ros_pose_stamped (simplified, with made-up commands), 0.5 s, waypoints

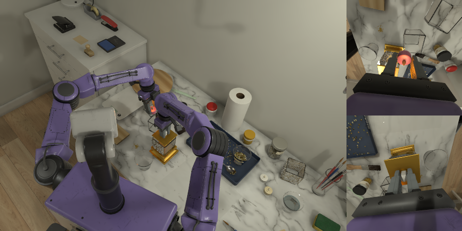R 512 64 925, 0 0 -100, -96 28 0, 20. L 595 175 950, -6 -20 -98, 96 -28 0, 37. Base. Camera -162 -251 1954, 59 24 -77, 44 -90 5
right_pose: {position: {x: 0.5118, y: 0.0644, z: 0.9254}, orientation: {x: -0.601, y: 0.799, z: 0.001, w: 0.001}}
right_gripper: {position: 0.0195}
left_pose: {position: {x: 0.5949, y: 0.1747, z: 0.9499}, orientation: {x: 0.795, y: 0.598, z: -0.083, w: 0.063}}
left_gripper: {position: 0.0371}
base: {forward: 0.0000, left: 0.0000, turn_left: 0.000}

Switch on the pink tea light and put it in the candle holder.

right_pose: {position: {x: 0.5118, y: 0.0637, z: 0.9257}, orientation: {x: -0.601, y: 0.799, z: 0.001, w: 0.001}}
right_gripper: {position: 0.0000}
left_pose: {position: {x: 0.5944, y: 0.1746, z: 0.9495}, orientation: {x: 0.794, y: 0.598, z: -0.084, w: 0.063}}
left_gripper: {position: 0.0256}
